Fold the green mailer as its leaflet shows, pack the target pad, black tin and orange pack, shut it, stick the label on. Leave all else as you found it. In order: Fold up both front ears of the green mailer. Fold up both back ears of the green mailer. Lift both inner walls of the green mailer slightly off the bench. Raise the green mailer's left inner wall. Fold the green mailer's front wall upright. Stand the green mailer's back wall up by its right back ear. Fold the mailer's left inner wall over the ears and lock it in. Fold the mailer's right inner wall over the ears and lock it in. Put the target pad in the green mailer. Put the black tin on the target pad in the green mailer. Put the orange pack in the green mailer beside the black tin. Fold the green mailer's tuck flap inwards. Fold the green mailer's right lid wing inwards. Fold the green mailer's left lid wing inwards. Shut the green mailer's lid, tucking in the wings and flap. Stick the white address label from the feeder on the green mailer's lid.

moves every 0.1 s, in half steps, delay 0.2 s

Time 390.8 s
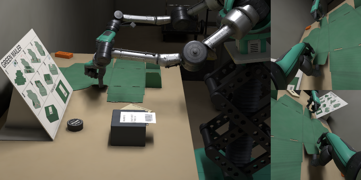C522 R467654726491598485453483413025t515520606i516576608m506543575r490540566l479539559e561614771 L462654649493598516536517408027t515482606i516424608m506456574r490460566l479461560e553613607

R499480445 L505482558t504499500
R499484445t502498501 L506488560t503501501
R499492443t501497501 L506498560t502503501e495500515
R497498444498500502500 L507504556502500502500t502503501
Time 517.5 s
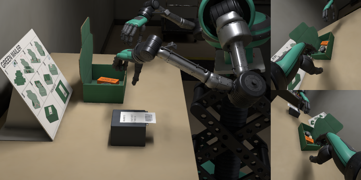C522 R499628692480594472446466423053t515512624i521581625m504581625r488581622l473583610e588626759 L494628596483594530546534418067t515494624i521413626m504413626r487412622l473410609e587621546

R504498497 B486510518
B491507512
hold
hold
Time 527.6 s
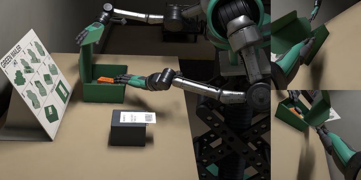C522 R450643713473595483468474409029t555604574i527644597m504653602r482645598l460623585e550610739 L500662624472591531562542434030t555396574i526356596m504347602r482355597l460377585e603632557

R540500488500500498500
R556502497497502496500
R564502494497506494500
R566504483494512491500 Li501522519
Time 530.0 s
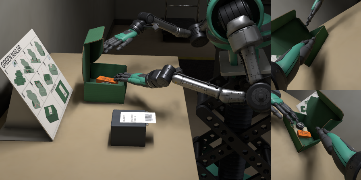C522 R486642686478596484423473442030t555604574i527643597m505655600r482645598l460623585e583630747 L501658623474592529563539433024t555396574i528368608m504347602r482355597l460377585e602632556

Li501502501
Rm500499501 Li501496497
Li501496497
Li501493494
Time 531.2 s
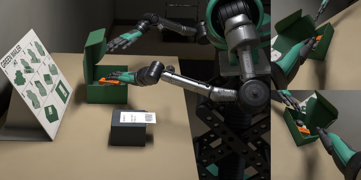C522 R493645688477595480425470441029t555604574i527643597m505654602r482645598l460623585e592630751 L490653604480594528555535424030t555396574i527356597m504347602r482355597l460377585e590627546

R546526422495490507500 L436494404495516497500
R545528416495490507500 L430492412493516497500
R540530423497490505500 L421488422493518497500
R530534443499492504500 L416482435493518497500
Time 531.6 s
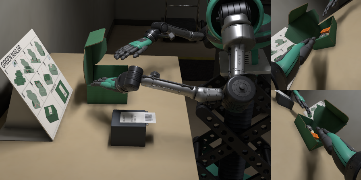C522 R503650673473593475431464438029t555604574i527643597m505654602r482645598l460623585e599634747 L477651583485595527545531416030t555396574i527356597m504347602r482355597l460377585e574622542

R516538468 L409474453493516497500
R505538485498498500500 L411468473494514499500
R499538494 L423466491496512499500
R496538499 L445474511498508500500
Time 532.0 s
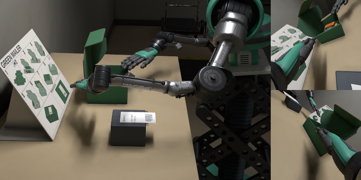C522 R507658664472592474434462435029t555604574i527643597m505654602r482645598l460623585e602637742 L458646572491596525534527410030t555396574i527356597m504347602r482355597l460377585e549614546

R494536501 L471486528498502500500
R496530503 L489496539
Ri498499501r500500499 L499500545
R500518502i498498502m500496505 L513500536
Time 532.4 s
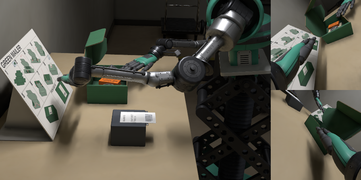C522 R506664664471591472435459436032t555604574i528646594m504657597r482646596l460623585e603637742 L451643577493597524531525408030t555396574i527356597m504347602r482355597l460377585e540611551

Ri497497503r501499502 L532500516
Ri497496505m500495507r501499502 L549498501500498502500
Ri497497504m500494507 L560498496500494500500
Ri497497504m500493508r500499502 L564498506500490500500
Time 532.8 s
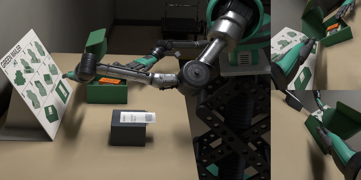C522 R506664664470591471436458436033t555604574i528646593m504658596r482647595l460623584e603637742 L457643582492597524532525409030t555396574i526356597m504347602r482355597l460377585e547614548

Ri497496505m500493509r500498502 L565500520502486500500
Ri496495506m500493508r501497503l500499501 L563500539502482500500
Ri496494507m500492509r501496504 L560498556500476500500i504500499
Ri496494507m501491511 L550496568500472500500
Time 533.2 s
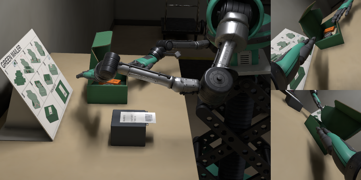C522 R506664664470591471436458436032t555604574i528646594m504657597r482645597l460623585e603637742 L471643586489597523542525413029t555396574i523357598m504347602r482355597l460377585e564617540

Rm501492509 L535494577500470500500
Ri496493508m501491510r501498502 L520494580500470500500i506499499
Rm502490511 L508496582500470500500m502501502
Rm503490511 L494500573500474500500i503500500
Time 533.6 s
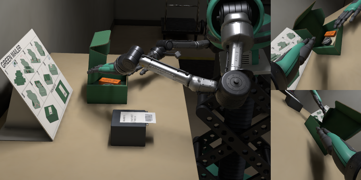C522 R506664664469591471436458436031t555604574i526645595m503655600r482643599l460622585e603637742 L479641601484597519562525425028t555396574i527358597m502348602r482355597l460377585e574618539

Ri498493508 L481502557500478500500i499499499m504500500
Ri499492508 L477502537500486500500i498499499m504498498
Ri499493508m504490511r500503498 L485502517500494500500
Li499500500m503497497
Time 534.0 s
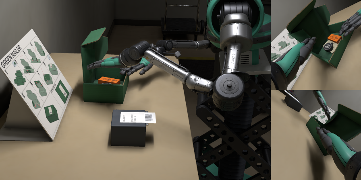C522 R506664664469591471436458436030t555604574i526645596m503654600r483642600l460622585e603637742 L477641613481597516574525437028t555396574i528357597m504349605r482355597l460377585e570622543

Ri499492508m504489511 Li499500500m502497496
Ri499494506r499500500 L509500496m502497496
Ri499494506 L528500486m501496496
R504512501i499493507m504490510e498504490 L537500470m501498498
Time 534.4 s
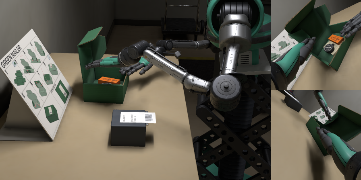C522 R505663664469590471435457437029t555604574i526644596m504653602r483646597l460622585e603637742 L477642613481597517574525438029t555396574i527357597m505347602r482355597l460377585e570623543

R504492501 L536500454m500499499
R502474502i499493507r500501499 L530500443m500498498
R502464502 L525502442m500499499
R502466502m502494505 L518500456m499502502
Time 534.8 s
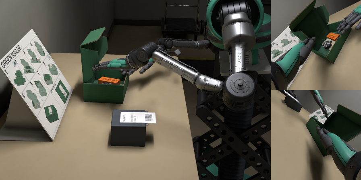C522 R506660664471592472435460436023t555604574i526639602m505646609r482646597l460622585e603637742 L485642604481597517574526438031t555396574i527357597m506344599r482355597l460377585e582619539

Ri500504496m499506495 L510500480498500500500m499501501
R500494500i501506494m497509492
Ri501506494m498509491 L498500500m499499498
hold
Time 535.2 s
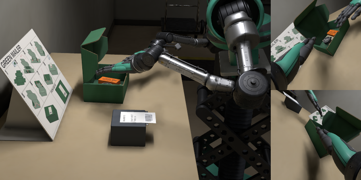C522 R506656664473592473434462435025t555604574i526640600m506649607r482647596l460622585e601637742 L487642598480597516574526437029t555396574i527357597m505347603r482355597l460377585e587618538

R500500500m499502497
hold
hold
hold
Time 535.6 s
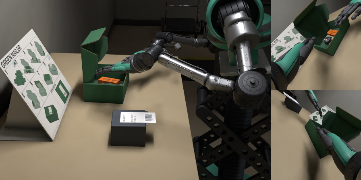C522 R506656664473592473434462435029t555604574i526644597m504653602r482647596l460622585e601637742 L487642598481597516574525437028t555396574i527357597m504349606r482355597l460377585e587618538

R496488529500498502500 L495498483502506502500
R490474563498496502500 L487496466505510503500
R484468587496494503500 L476496462507512503500
R476466596496492503500 L465496468507514503500
R464466599496492503500e492450553 L451492477507518505500
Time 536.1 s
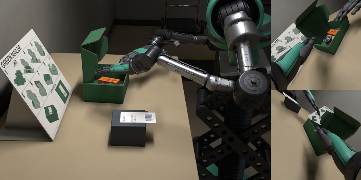C522 R505652673472592472436460434029t555604574i527644597m504653602r482647596l460622586e601630751 L485641594480596519570528434028t555396574i527357597m504349606r482355597l460377585e586617537

R455470594496492503500e484466534 L440492483507520505500
R442472579496490501500 L429492492505522505500
R429474563498490498500 L423492501505524505500
R413474544500490500500 L418490510507524505500
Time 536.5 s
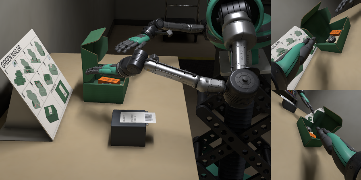C522 R496646694472590468441457431029t555604574i527644597m504653602r482647596l460622586e597622760 L474640589481594527559533427028t555396574i527357597m504349606r482355597l460377585e572616537

R401478526500490500500 L420490516507524505500
R396478508500490500500 L424488519505522505500
R396478498500492500500 L431488522505520505500
R405480492502496500500 L448490525503514504500
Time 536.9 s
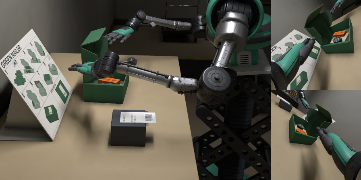C522 R477640702475590465447457427029t555604574i527644597m504653602r482647596l460622586e577622753 L457638592484592535543538419028t555396574i527357597m504349606r482355597l460377585e551616546

R422484485502498502500 L466494525503506504500
R450490473500500502500 L483496526500502502500
R475496464 L492498530
R493500463 L502498532
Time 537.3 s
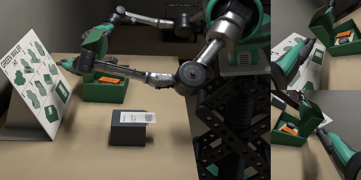C522 R458636699477591464450458425029t555604574i527644597m504653602r482647596l460622586e559617744 L446636598485591539535541416028t555396574i527357597m504349606r482355597l460377585e541615554

R505502462 L513498534
R512500467500500502500 L518498529502500502500
R517500474501500504500 L520500520501500504500
R525502483501500506500 L527502511501500506500t499499500
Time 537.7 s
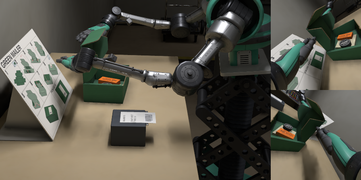C522 R456636691476590464450457425029t555604574i527644597m504653602r482647596l460622586e559618742 L447636605485591538535541416028t555396574i527357597m504349606r482355597l460377585e542617555

R531506492502500508500 L531504504502500510500
R532508496500500510500 L535506499502500510500t501500500
R532508496500500512500 L534508497500500510500
R532510496502500512500 L530510498500500512500
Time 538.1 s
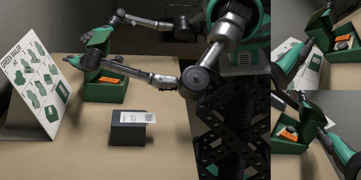C522 R462637688472589465452455425029t555604574i526644597m504653602r482647596l460622586e565622744 L453637607480590539532544416027t554396575i527357597m504349606r482355597l460377585e549620551

R531514494502500510500t501499500 L528514499500500512500t502501500i500500501
R529518494502500512500i502499501 L528516499500500510500
R526520497502500512500 L528518499500500512500t501500499i501501501
R524522497502500512500 L526522497500500512500i502500500
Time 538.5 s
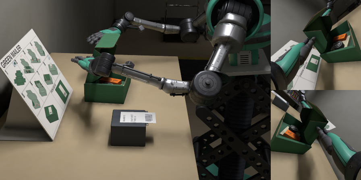C522 R468639687464587466455452425029t555604574i525644596m504653602r482647596l460622586e573626747 L459639606472587540529547417029t556396575i526356596m504349606r482355597l460377585e558623548

R522524498502500512500t503499500i502499501e532508508 L524524497500500512500t499499499
R520526498502500512500 L520526498500500512500
R518528497502500512500 L518528498500502512500t499500500i502503502
R516528497502498512500t499501500i502499501 L516530501500502512500i502503503
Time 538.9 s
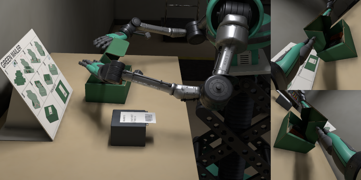C522 R473644687456584467460449424030t558603574i527644596m504653602r482647596l460622586e581628748 L464644606464584541525551417029t556396574i526354594m504349606r482355597l460377585e566626548

R514526497502500512500 L514528499500500510500
R508518498502500508500t497502500i501499502 L508518500499500506500t499499500i502502502
Rt496502500
Rt496502500
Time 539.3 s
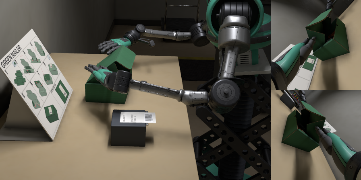C522 R476650686449580467465446424030t558603574i528644596m504653602r482647596l460622586e586631747 L467649605458580542520554418029t556396574i527356596m504349606r482355597l460377585e571629550

Rt496502500 Lt499500500i502502503
R499500504i500497503 Lt500501500i501503503
R496492519t496502500 L498498498493512495500t499500500i501502503
R491486536t499500500 L493494497488524490500i501501502
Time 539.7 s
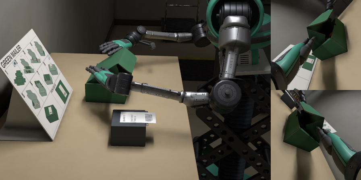C522 R476650686449579467465446423029t555604574i527644597m504653602r482647596l460622586e586631747 L467650605458580542519554418028t556396574i527357597m504349606r482355597l460377585e571629550

R493486548t501500500i500501498 L491492498487530486500t502500500
R502488551t503499500i500502498 L494494499489528486500t501500500i502501501
R514484538500500498500t503499500 L498496498493518493500t499499500i501502502
R523474524497500494500t501499500
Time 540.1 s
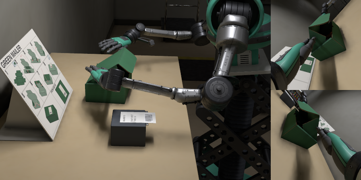C522 R475647695449580467465446423028t555604574i527642598m504653602r482647596l460622586e587629750 L467648605472586543508547412029t557397574i527356597m504349606r482355597l460377585e559624550

R537464503496500493500t501499500 L502498498t499500500i502501501
R548456484498500490500t499500500 Lt499500500
R560454462497500486500
R566458444497500486500 Lt501500500
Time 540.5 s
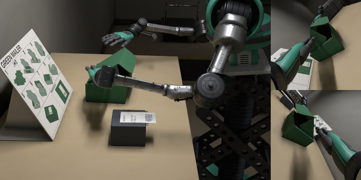C522 R481641698452581466463446424030t557603574i527643597m504653602r482647596l460622586e591626755 L467648605476587542505545411028t555396574i526357597m504349606r482355597l460377585e558624550

R572466431498500488500
R575476424498500488500 Li502501501
R572486423496500489500
R572498423496498489500 Li502501500
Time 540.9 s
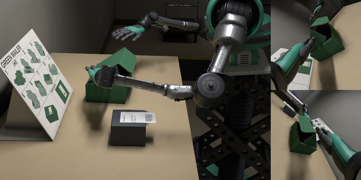C522 R496633685460585465457449425029t556604574i527643597m504653602r482647596l460622586e596622759 L466648605475587542505545411028t556396574i527357597m504349606r482355597l460377585e558624550

R570510421496498491500
R565522418498498490500
R559534417500498488500
R550544421500498490500 Li502500500
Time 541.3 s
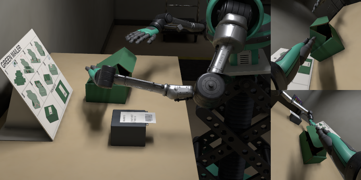C522 R512634668467586463454450426029t556604574i527643597m504653602r482647596l460622586e600627755 L466648605475587542505545411028t556396574i527357596m504349606r482355597l460377585e558624550

R538546431500498492500
R526542446502500491500
R514524469
R506508489 Li502501501
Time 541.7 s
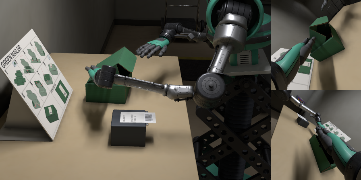C522 R522643652474589463451454426029t556604574i527643597m504653602r482647596l460622586e602635745 L466648604475587542505545411028t556396574i527356595m504349606r482355597l460377585e558624550

hold
hold
R491516498 L502500500
R482530493 L504500499498500498500i502501502
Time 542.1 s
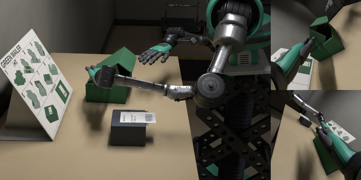C522 R523646649475590463450455425029t556604574i527643597m504653602r482647596l460622586e602636744 L466648605475587542505545411028t556396574i527356595m504349606r482355597l460377585e558624550

R476534490500498500500 L504500499
R472532491 L504500499
R468528492e482508483 L504502499i502503504
R464526495e480508481 L504502499498500498500
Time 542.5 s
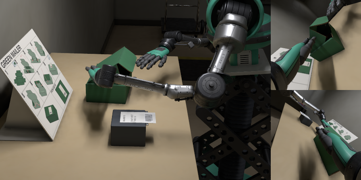C522 R519652648475590463451456425029t556604574i527643597m504653602r482647596l460622586e599637742 L467648604476588541506544410029t556396574i527356596m504349606r482355597l460377585e558623549

R462518501l500500499 L504500499
R464514505 L504502499498500498500i503501501
R478514504l499501499 L509506496493500493500i503501501
R496514503l498501499 L517510495487500486500
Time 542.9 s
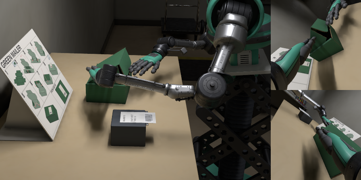C522 R512656647475590463451456425029t556604574i527643597m504653602r482647596l461622586e596638739 L468648604477588541507543410028t556396574i527356597m504349606r482355597l460377585e558623549

R508508500 L521510494486500482500
R514504499l497500500 L521512494484500483500
R520500498 L519512494482500483500
R526496497 L517512495482502483500
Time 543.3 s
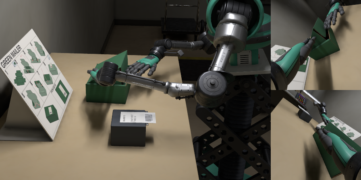C522 R511659647475590463451456425029t556604574i527643597m504653602r482647596l461623585e596638740 L471650603486593533512535407029t556396574i526355595m504349606r482355597l460377585e558620546

R526494497 L514516497486502489500
R526492497l501500500 L508522498491502494500i503503504
R522486498 L506526499i502503503m502498498
R516478499 L504526501m503498497
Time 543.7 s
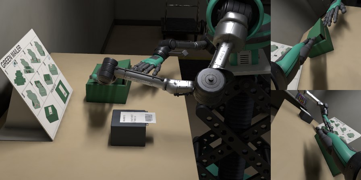C522 R516659647475590463451456425029t556604574i527643597m504653602r482647596l459623585e600638740 L475653601496597524516524404029t556396574i529356597m503347603r482355597l460377585e557618545

R509470506 L502518502i500501501m503499498
R505466515 L502508500i499502502m503500499r500501501
R504462520 L502496502i498503503
R502460520 L502484500m503501500e496486489
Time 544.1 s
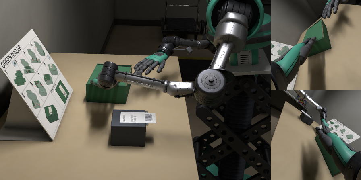C522 R519653647475590463451456425029t556604574i527643597m504653602r482647596l460623585e601637742 L475656601497597524515524404031t556396574i529357597m503344600r482354596l460377585e557619546

R502458520 L500466492i498502501m503501499
R504462520 L501446484496500501500i499499499m501498495
R503468524 L504430477498500500500i499497497m499498497r500499500
R500478533 L507424474m498499498
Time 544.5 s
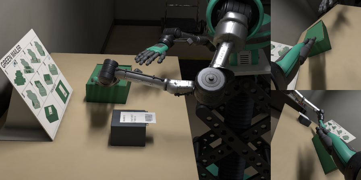C522 R520644652475590463451456425029t556604574i527643597m504653602r482647596l460623585e600635746 L476651600497597522515523404027t556396574i527360600m506348604r482356597l460377585e557616543

R498488553 L505428475m498501502
R497494576 L504438479
R495496591e535438562 L504464489
R494496595 L502488498r500500499
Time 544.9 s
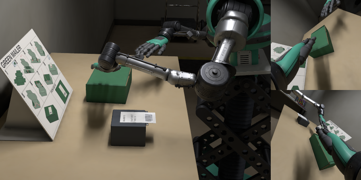C522 R520640662475590463451456425029t556604574i527643597m504653602r482647596l460623585e603627756 L477636594497598522515522404030t556396574i526357597m504346601r482355597l460377585e557610539

R494498585
R497498568 Lr501500500
R498498539
Lr500500501
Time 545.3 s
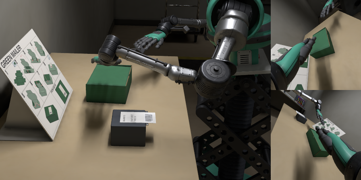C522 R519640681475589463451455425029t556604574i527643597m504653602r482647596l460623585e610613767 L477633594497598522515522404029t556396574i526357597m504346602r482355597l460377585e557609538

hold
R500500500
hold
Lr500498497
